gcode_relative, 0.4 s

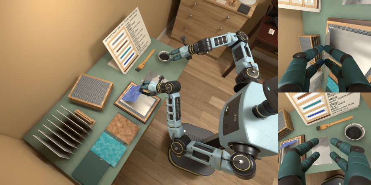R 503 -302 1052, 67 -5 -74, -38 -88 -28, 24, tips 18 -20 131, 19 20 131, -19 20 131, -19 -20 131. L 606 -32 989, 71 -7 -70, -69 7 -72, 0, tips 19 5 133, 19 -10 133, -19 -8 133, -19 6 133. Base. Camera 498 422 1853, 13 -44 -89, -94 -35 4

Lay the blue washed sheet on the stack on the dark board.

T1 G91 G1 X0.0 Y0.0 Z0.0 A0.0 B0.0 C0.0 S24.1
T2 G91 G1 X-33.0 Y7.5 Z-54.9 A-0.4 B-3.3 C0.1 S0.0
